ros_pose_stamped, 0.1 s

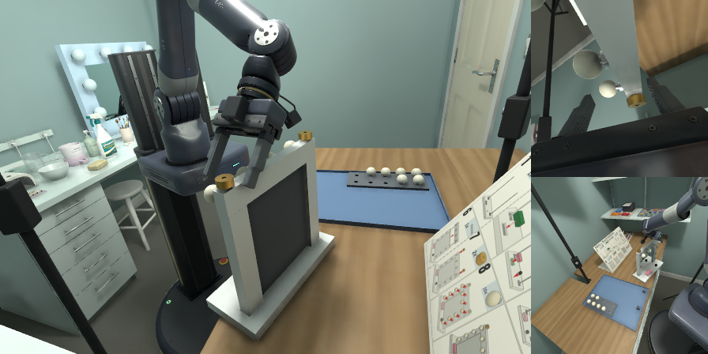R 517 -183 281, 6 -65 -76, 100 8 1, 79. Base. Camera 843 -413 454, -66 62 -43, 72 68 -12
pose: {position: {x: 0.5166, y: -0.1834, z: 0.2811}, orientation: {x: 0.635, y: 0.689, z: -0.234, w: 0.260}}
gripper: {position: 0.0792}
base: {forward: 0.0000, left: 0.0000, turn_left: 0.000}

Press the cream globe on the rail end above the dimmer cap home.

pose: {position: {x: 0.5173, y: -0.1972, z: 0.2659}, orientation: {x: 0.635, y: 0.689, z: -0.235, w: 0.259}}
base: {forward: 0.0001, left: 0.0000, turn_left: 0.000}
